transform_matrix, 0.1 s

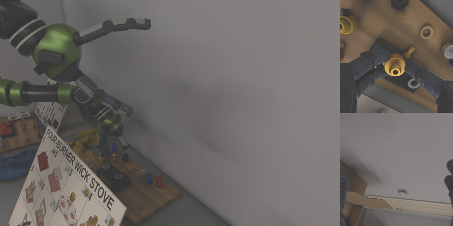R 650 -272 471, 97 -8 -24, 24 -2 97, 126, tips 0 -75 146, 12 74 147, -12 74 147. L 587 106 84, 5 -2 -100, 89 -45 5, 19, tips 0 18 144, 12 -17 147, -12 -18 147. Base. Camera 632 -698 562, 17 91 -37, 98 -19 0
right matrix: 0.086 0.236 0.968 0.650 0.996 -0.016 -0.084 -0.272 -0.004 0.972 -0.237 0.471; gripper: 0.126; thumb: 0.000 -0.075 0.146; index: 0.012 0.074 0.147; middle: -0.012 0.074 0.147
left matrix: 0.450 0.891 0.050 0.587 0.893 -0.450 -0.019 0.106 0.006 0.053 -0.999 0.084; gripper: 0.019; thumb: 0.000 0.018 0.144; index: 0.012 -0.017 0.147; middle: -0.012 -0.018 0.147
base: 0.000 0.000 0.000

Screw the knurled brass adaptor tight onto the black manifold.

right matrix: 0.086 0.238 0.967 0.651 0.996 -0.016 -0.085 -0.272 -0.004 0.971 -0.239 0.471
left matrix: 0.475 0.880 0.031 0.559 0.880 -0.474 -0.020 0.103 -0.003 0.037 -0.999 0.082; gripper: 0.005; thumb: 0.000 0.007 0.140; index: 0.012 -0.008 0.143; middle: -0.012 -0.007 0.143
